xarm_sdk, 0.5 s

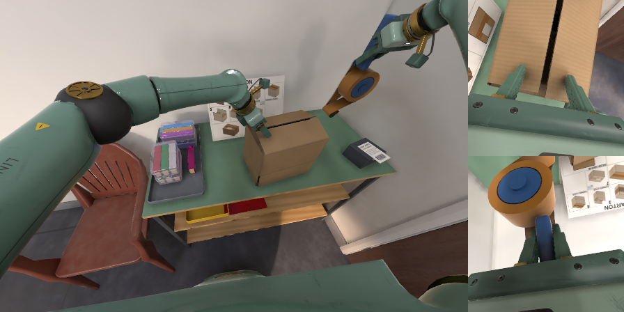R 626 -488 448, 66 4 -75, -8 100 -2, 22. L 555 -167 262, 12 -57 -81, -98 -21 0, 66. Base. Head -7 50. Camera 128 -9 630, 64 -8 -77, -12 -99 0
right.set_servo_cartesian([626.0, -488.1, 448.0, -178.5, 41.0, -174.3])
right.set_gripper_position(169)
left.set_servo_cartesian([555.4, -167.3, 261.8, -179.9, -35.4, -78.2])
left.set_gripper_position(509)
base.move(0.0, 0.0, 0.0)
head.move(-6.9, 50.0)

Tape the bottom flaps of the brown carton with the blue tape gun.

right.set_servo_cartesian([623.2, -472.5, 377.9, -175.3, 40.2, -166.3])
right.set_gripper_position(0)
left.set_servo_cartesian([555.0, -166.5, 235.4, -179.9, -35.1, -78.2])
left.set_gripper_position(513)
base.move(0.0, 0.1, 0.0)
head.move(-6.8, 50.0)
